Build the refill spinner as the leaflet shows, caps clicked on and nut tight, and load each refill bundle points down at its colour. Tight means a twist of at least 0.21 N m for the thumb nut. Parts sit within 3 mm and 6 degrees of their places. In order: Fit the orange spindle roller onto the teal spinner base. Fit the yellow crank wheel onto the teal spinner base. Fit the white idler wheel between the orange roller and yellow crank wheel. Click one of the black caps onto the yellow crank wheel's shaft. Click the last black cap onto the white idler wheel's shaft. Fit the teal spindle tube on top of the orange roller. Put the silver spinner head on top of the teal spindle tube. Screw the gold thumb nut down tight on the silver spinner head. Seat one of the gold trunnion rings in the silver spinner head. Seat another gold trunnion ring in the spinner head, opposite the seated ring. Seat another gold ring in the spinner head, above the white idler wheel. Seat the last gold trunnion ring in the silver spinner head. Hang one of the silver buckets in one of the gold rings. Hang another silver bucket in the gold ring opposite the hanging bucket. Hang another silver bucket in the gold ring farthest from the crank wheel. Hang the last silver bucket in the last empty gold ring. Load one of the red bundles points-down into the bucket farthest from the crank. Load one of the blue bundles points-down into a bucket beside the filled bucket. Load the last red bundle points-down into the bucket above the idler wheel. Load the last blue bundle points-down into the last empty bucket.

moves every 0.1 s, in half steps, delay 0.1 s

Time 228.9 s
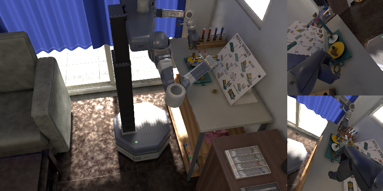C549 R581773528500600501511499599031t515515624i515578625m506544574r490540566l479539560e531723443 L585797634500600501469499595013t515472624i516432625m507456567r491460559l479461554e508752684

L510430430m500500497r499499498l500499498e552470502
L510436423500498500500e558472496
L511440421e564472491
L513442420498498499500m500499499r500499499l500499499e568468486
R498498499 L513442420e569464480
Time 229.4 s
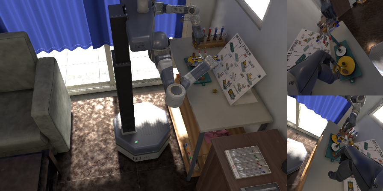C549 R581773528500600501511499599031t515515624i515578625m506544574r490540566l479539560e531723443 L588778614500600501467499594013t515472624i516432625m507456564r490459557l479460552e523743684

L511442420498498499500e571462475
L511442420
L511442421500498500500
L510448423
L509474432e553472460
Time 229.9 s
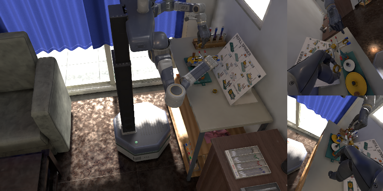C549 R581773527500600501511499599031t515515624i515578625m506544574r490540566l479539560e531723443 L592762592500600501466499594014t515472624i516432625m507455563r490458556l478459551e542732676

L507504446498498499500e536488467
L503524470
L499530491
L497520501
L497508503
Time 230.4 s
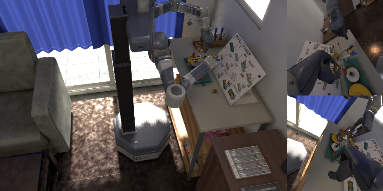C549 R581773527500600501511499599031t515515624i515578625m506544574r490540566l479539560e531723443 L595763579500600500465499594014t515472624i516432625m507455563r490458556l478459551e551730670

hold
hold
hold
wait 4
L496504501
L495508503
